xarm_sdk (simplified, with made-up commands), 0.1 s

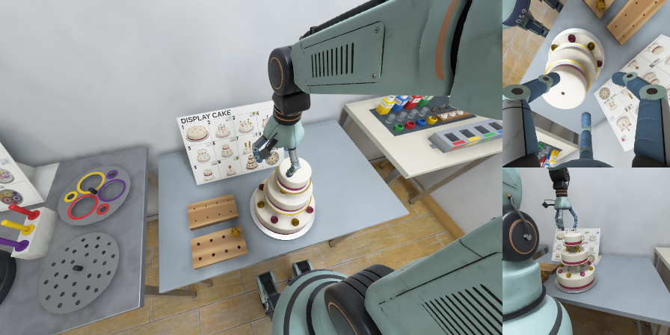R 331 31 326, -1 -1 -100, 98 21 -1, 88, tips 0 -52 147, 45 26 147, -45 26 147. Base. Camera 43 191 746, 55 -15 -82, -27 -96 0
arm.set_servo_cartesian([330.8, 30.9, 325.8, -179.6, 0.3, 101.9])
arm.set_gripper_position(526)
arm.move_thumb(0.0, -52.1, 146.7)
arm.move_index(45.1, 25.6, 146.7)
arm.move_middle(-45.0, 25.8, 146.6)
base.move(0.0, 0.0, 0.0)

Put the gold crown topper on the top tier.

arm.set_servo_cartesian([334.4, 73.6, 292.8, -179.7, 0.0, 101.9])
arm.set_gripper_position(429)
arm.move_thumb(0.0, -49.1, 146.7)
arm.move_index(35.1, 19.6, 146.7)
arm.move_middle(-35.0, 19.9, 146.6)
base.move(-0.1, 0.1, 0.0)
